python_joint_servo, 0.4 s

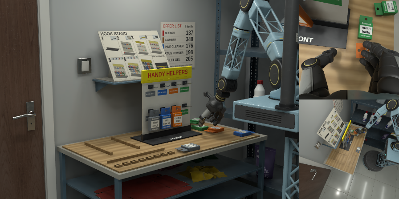R joints 32 45 11 123 -9 -20 71, 695 -210 92, 55 -5 -83, 3 -100 8, 74, tips 0 -49 175, 30 48 178, 0 48 178, -30 47 178. Torso joints 619. Base. Camera -946 1688 658, 74 -65 -17, -66 -75 0
arm.servo_j([0.557, 0.791, 0.198, 2.149, -0.165, -0.347, 1.236])
arm.gripper.move(0.074)
arm.move_thumb(0.000, -0.049, 0.175)
arm.move_index(0.030, 0.048, 0.178)
arm.move_middle(0.000, 0.048, 0.178)
arm.move_ring(-0.030, 0.047, 0.178)
torso.move(0.619)
base.move(0.000, 0.000, 0.000)

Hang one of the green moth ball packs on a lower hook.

arm.servo_j([0.488, 0.860, 0.115, 1.790, -0.110, 0.250, 1.250])
arm.move_thumb(0.000, -0.050, 0.175)
